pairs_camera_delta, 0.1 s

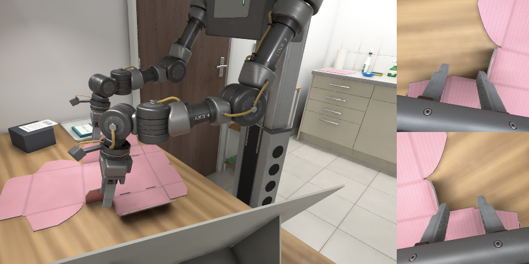R -391 28 897, -24 93 26, -44 -35 83, 45. L -237 164 608, -28 91 32, -43 -41 80, 44. Base. Camera 468, 6 -92 -40

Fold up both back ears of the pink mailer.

R: position x=+17 y=+12 z=-34 rotation rx=+0.1 ry=+0.0 rz=-0.2 grip=+1 | L: position x=-18 y=-19 z=+31 rotation rx=+0.1 ry=+0.2 rz=-0.1 grip=+1 | base forward=+0 left=+0 turn_left=+0.0
